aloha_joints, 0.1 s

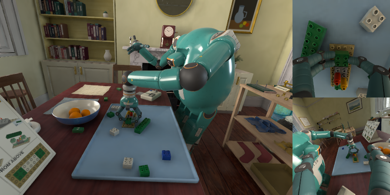R joints 18 49 19 115 130 -79 58, 352 -217 375, 8 99 -11, 95 -11 -28, 126, tips 0 -75 146, 12 74 147, -12 74 147. L joints 62 50 -66 94 70 -80 -139, 459 198 29, 1 0 -100, 97 -24 1, 26, tips 0 23 129, 12 -20 130, -12 -20 130. Torso joints 483. Base. Camera 526 843 427, -22 -90 -37, -98 21 5
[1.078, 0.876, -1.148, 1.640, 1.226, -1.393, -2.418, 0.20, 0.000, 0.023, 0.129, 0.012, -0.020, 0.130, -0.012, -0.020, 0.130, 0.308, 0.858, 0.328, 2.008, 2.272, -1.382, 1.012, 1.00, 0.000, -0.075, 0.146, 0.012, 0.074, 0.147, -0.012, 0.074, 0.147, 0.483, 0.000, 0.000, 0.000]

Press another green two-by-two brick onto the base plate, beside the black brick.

[1.075, 0.871, -1.152, 1.642, 1.220, -1.390, -2.418, 0.09, 0.000, 0.006, 0.120, 0.012, -0.007, 0.124, -0.012, -0.007, 0.124, 0.308, 0.858, 0.328, 2.009, 2.272, -1.381, 1.013, 1.00, 0.000, -0.075, 0.146, 0.012, 0.074, 0.147, -0.012, 0.074, 0.147, 0.483, 0.000, 0.000, 0.000]
